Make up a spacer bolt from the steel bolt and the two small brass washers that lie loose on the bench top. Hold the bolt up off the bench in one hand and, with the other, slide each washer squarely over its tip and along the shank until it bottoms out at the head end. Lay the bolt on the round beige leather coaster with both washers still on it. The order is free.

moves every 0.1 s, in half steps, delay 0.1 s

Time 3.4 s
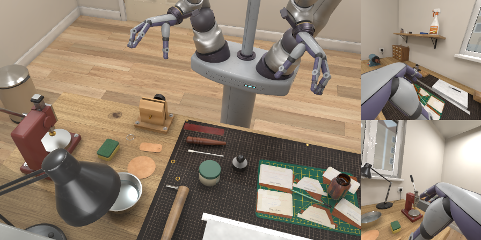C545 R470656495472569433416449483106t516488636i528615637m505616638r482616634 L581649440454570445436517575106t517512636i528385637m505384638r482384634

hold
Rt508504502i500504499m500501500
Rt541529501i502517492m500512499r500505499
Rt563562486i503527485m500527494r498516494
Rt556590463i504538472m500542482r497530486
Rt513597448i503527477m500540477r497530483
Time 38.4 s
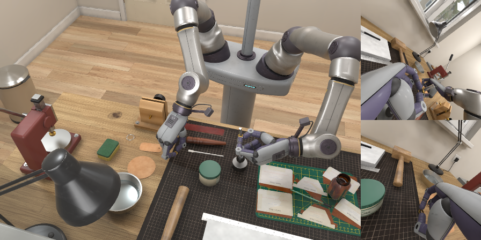C545 R492710423507599489428497431000t517538613i524562615m505531580r489528571 L539685417426510567565483574000t517460614i524440615m505468579r489472571

R582418502499486507500m500501505r500500504
R582420502498486505500i500496497m500501506r500500505
R581420500498484505500m500501506r500501505
R581418500496486505500
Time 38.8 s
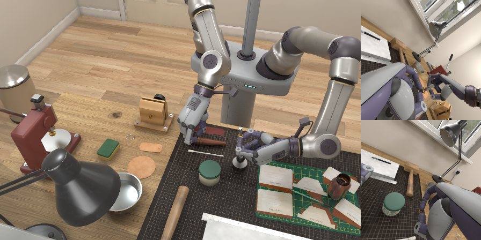C545 R510692424503599488436493424000t517537612i524561615m506532584r489528574 L540685417426509567565483574000t517460614i524440615m506468579r489472571

R582422502495486503500
R572434503496488502500
R558452499498492501500m500500501r500500502
R545474492498494501500
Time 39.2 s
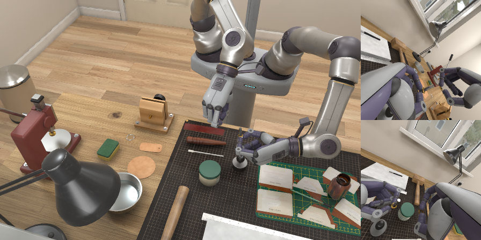C545 R527675424501599485444488418000t517537612i524561615m506533587r489529577 L540685417426509567565483574000t517460614i524440615m505468579r489472571

R531496486
R520506487
hold
hold
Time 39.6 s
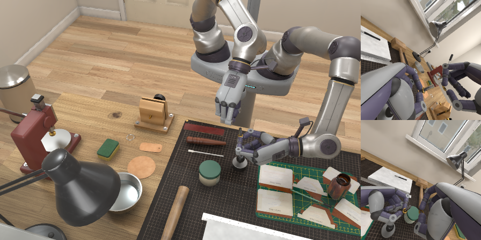C545 R535672422501599484447488416000t517537612i524561615m505533588r489529578 L540685417426510567565483574000t517460614i524440615m506468579r489472571

hold
hold
Rt500500501
hold
hold
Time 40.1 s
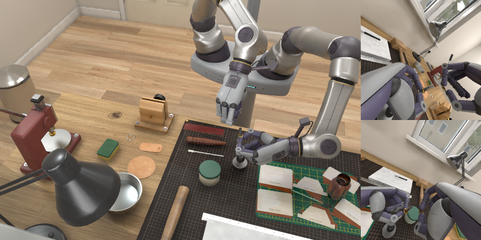C545 R535672422501599484447487416000t517537613i524561615m505533588r489529579 L540685417426510567565483574000t517460614i524440615m506468579r489472571

hold
hold
R508500489
R517500480499500503500
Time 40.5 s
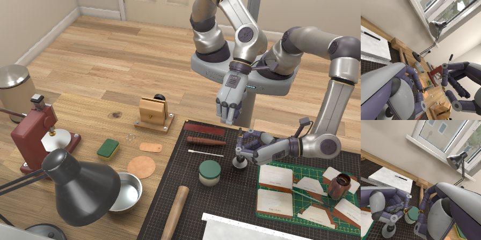C545 R535672422501599484447487416000t517536614i524561614m505533588r489529579 L540685417426510567565483574000t517460614i524440615m506468579r489472571

R520502478
R519500481499500503500
R517504484
R512504489499500503500t500501498
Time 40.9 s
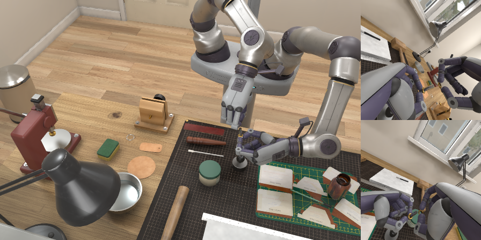C545 R539672417500599484447486416000t517536614i524561614m505533588r489529579 L539685417426510567565483574000t517460614i524440615m505468579r489472571

R506504495
R504506498
R500506500 Li499507496
R498506501
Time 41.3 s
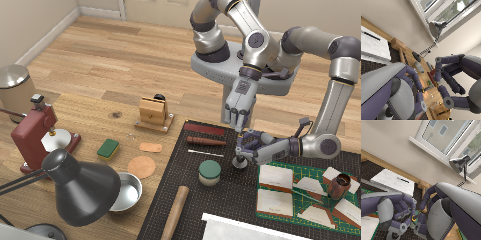C545 R540674416499599484447486417000t517536613i524561614m505533588r489529579 L539685417426510567565483574000t517460614i524440615m506468579r489472571

R496504502
R498504501
R498504501
hold
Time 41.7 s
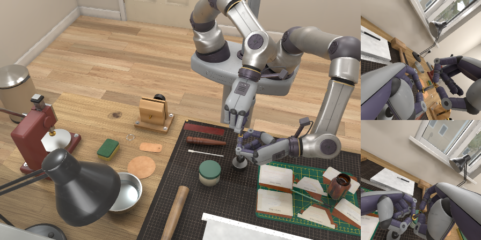C545 R540675416499599484447485417000t517536613i524561614m506533588r489529579 L540685417426510567565483574000t517460614i524440615m506468579r489472571

R497502499
hold
R500504500
hold
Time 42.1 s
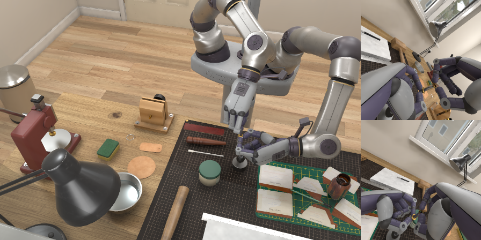C545 R540675416499599484447485417000t517536613i524561614m506533588r489529579 L539685417426510567565483574000t517460614i524440615m505468579r489472571

R500502500
R500502500
hold
R500502500
hold
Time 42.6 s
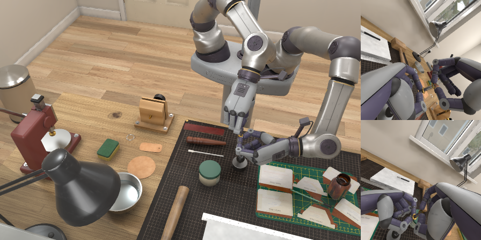C545 R540676416499599484447485417000t517537613i524561614m505533588r489529579 L540685417426510567565483574000t517460614i524440615m505468579r489472571

hold
hold
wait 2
R499502503497500490500
R499502503492500481500
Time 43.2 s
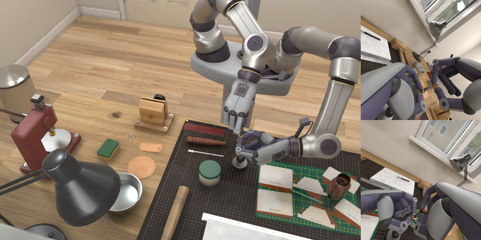C545 R540676416500599483447486417000t517537613i524561614m506533588r489529579 L540685417426509567565483574000t516460614i524440615m506468579r489472571

R498500501490500481500
R500502500490500481500
R497504499490500481500
R497506499492500484500
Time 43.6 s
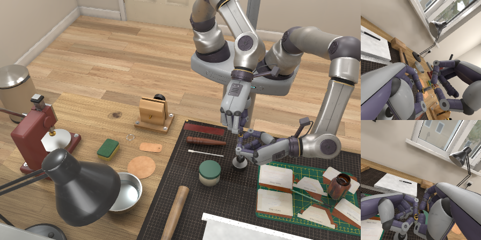C545 R540676416514596476445488417000t517537613i524561614m505533588r489529579 L540685417426509567565483574000t516460614i524440615m505468579r489472571

R500502500494500489500
hold
hold
hold
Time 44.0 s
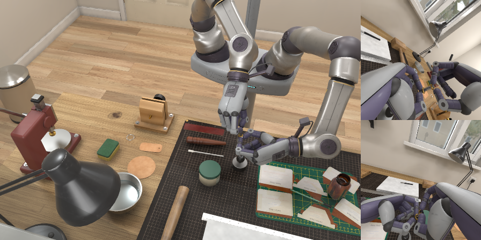C545 R540677416520594473444489418000t517537613i524561614m505533588r489529579 L540685417426510567565483574000t516460614i524440615m505468579r489472571

R500502500
R502506499
R502510499
R502512499
R502514499
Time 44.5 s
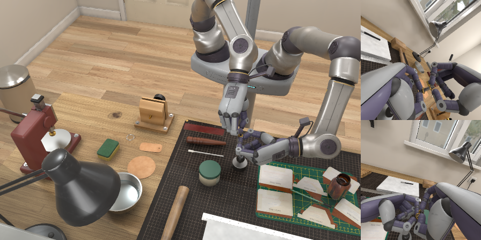C545 R541678416520594473444489418000t517537613i524561614m505533588r489529579 L540685417426510567565483574000t516460614i524440615m506468579r489472571

R502516499
R502514499
R502510499
R502506499
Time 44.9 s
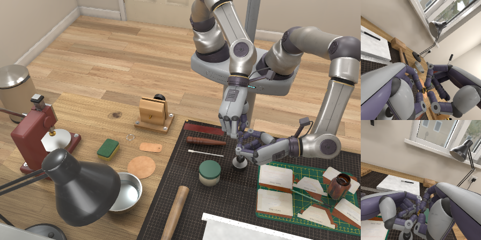C545 R541681415520594473444489418000t517537613i524561614m506533588r489529579 L540685417426510567565483574000t516460614i524440615m506468579r489472571

R502506499
hold
hold
hold
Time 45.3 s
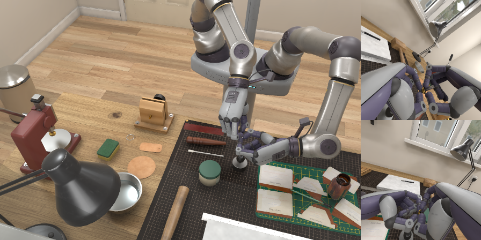C545 R541682415520594473444489418000t517537613i524561614m506533588r489529579 L540685417426510566565483574000t516460614i524440615m506468579r489472571

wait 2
Ri500499499
Rt501500500i500500499
Rt500499500i500501500
Rt500498501i500502500
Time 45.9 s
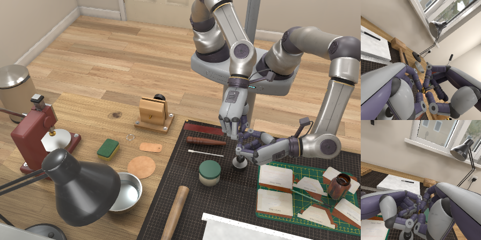C545 R541682415520594473444489418000t517537613i524561614m505533588r489529579 L540685417426509566565483574000t516460614i524440615m505468579r489472571

Rt499497500i500503500
Rt500496500i500503500
Rt500498499i500504500m500500502r500500502
Rt500501500i500504500m500502506r500501505
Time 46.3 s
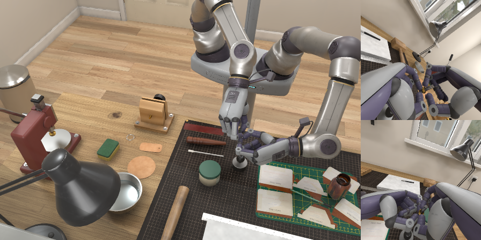C545 R541682415520594473444489418000t517534613i524564614m506533588r489529579 L539685417426510567565483574000t517460614i524440615m505468579r489472571

Rm500503508r500501507
R498496501m500503507r500501507
R498492501499502494500m500502505
R498490501500502482500
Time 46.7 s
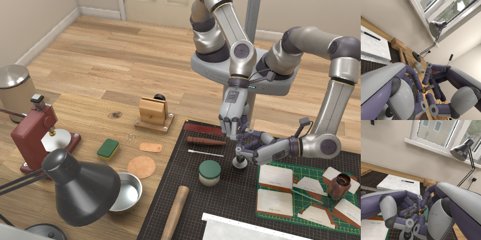C545 R541682415520594473444489418001t517534613i525568614m506535595r489530585 L540685417426510567565483574000t517460614i524440615m505468579r489472571

R497494499499504471500r500501501
R499496498498506465500m500500501
R500498500497506463500
R501500502497504463500
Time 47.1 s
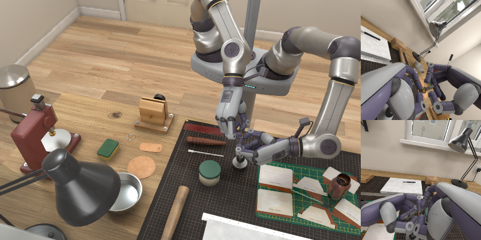C545 R542680415537588471440499420001t517534613i525568614m506536598r489531588 L540685417426510567565483574000t517460614i524440615m506468579r489472571

R500502500499504464500
R500502500498504467500
R500500500497504472500
R498500501499504480500
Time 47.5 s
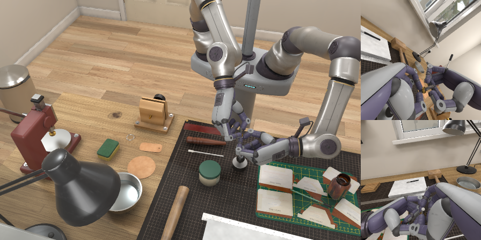C545 R543680415558575468440514421001t517534613i525568614m506536598r489531588 L540685417426509567565483574000t517460614i524440615m505468579r489472571

R501500502499502489500
R500500500500500496500
hold
hold
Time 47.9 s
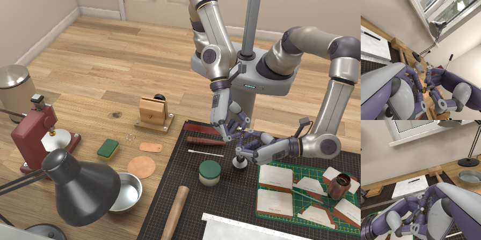C545 R543679415565568466440519422001t517534613i525568614m506536598r489531588 L539685417426510567565483574000t517460614i524440615m506468579r489472571

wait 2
Rt500505500i499495500
hold
Ri499495500
Ri499495500
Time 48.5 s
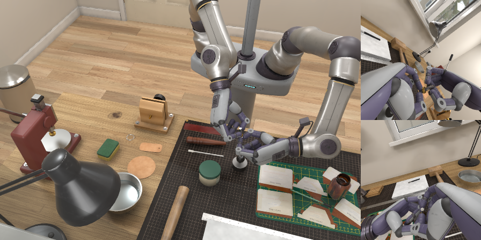C545 R543679415565568467440519422000t517538613i524564614m505536598r489531588 L540685417426510567565483574000t517460614i524440615m505468579r489472571

Rt500501500i499495500
Rt500502500i499495500
Rt500499499i500499499
Rt501501498i500498497m500499497r500499497
